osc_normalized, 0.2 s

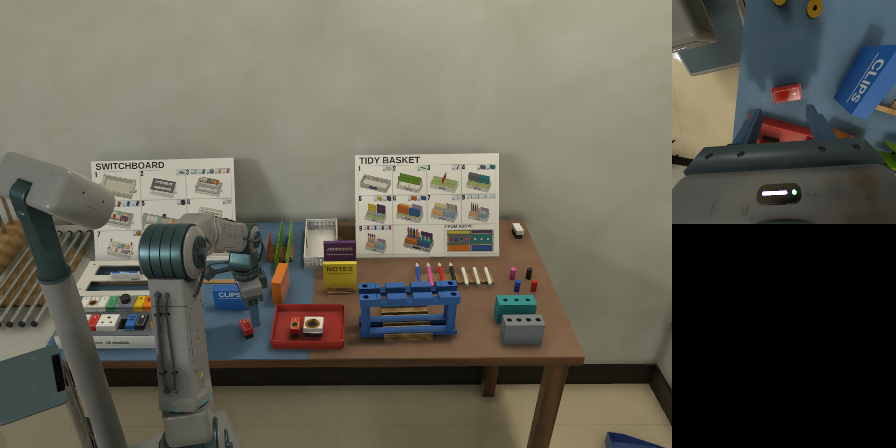R 302 361 70, 1 0 -100, 12 99 0, 63. Base. Camera -20 -776 1064, 37 76 -54, 89 -46 -2

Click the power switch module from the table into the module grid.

[-0.071, 0.037, -0.005, -0.007, 0.009, 0.106, -0.14, 0.000, 0.000, 0.000]
